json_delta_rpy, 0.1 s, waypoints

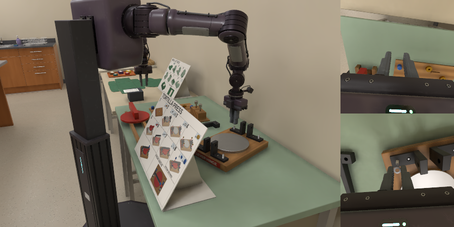R 452 -384 908, 0 0 -100, -21 -98 0, 14. L 465 318 970, 0 0 -100, 91 -42 0, 25. Base. Camera -546 -966 1396, 65 67 -37, 71 -70 -2

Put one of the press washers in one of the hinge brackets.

{"right": {"position": {"x": 4.5, "y": -1.6, "z": -9.0}, "rotation": {"roll": -0.3, "pitch": -0.1, "yaw": 0.9}, "grip": 0.09}, "left": {"position": {"x": 0.1, "y": 0.7, "z": -0.3}, "rotation": {"roll": 0.2, "pitch": -0.1, "yaw": -0.1}}, "base": {"forward": -0.1, "left": 0.2, "turn_left": 0.0}}
